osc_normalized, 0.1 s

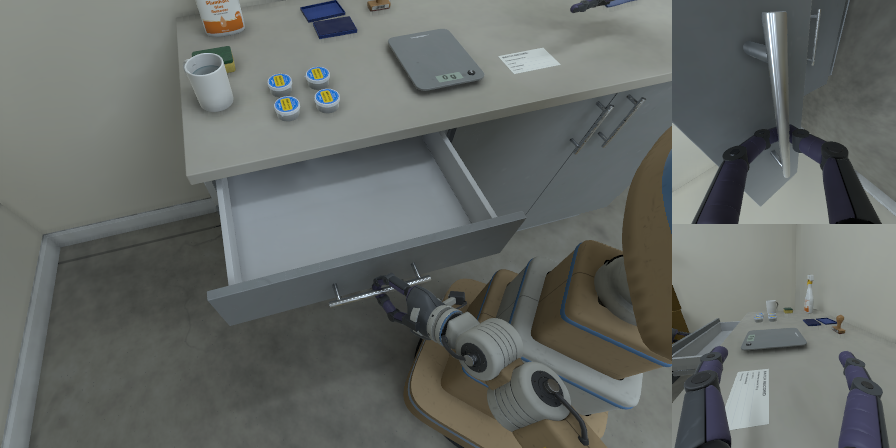R 332 -564 1016, 79 61 -7, 61 -79 -7, 126, tips 0 -74 146, 0 74 147. L 406 206 792, 79 -25 -57, -43 44 -79, 0, tips 0 6 145, 0 -4 144. Camera 335 472 1437, 28 -46 -84, -87 -49 -2

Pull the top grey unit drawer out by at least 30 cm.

[0.000, 0.000, 0.000, 0.000, 0.000, 0.000, -1.00, 0.000, 0.000, 0.000, 0.000, 0.000, 0.000, -0.040, 0.045, 0.000, 0.008, -0.001, 0.007, 1.00, 0.000, 0.000, 0.000, 0.000, 0.000, 0.000]
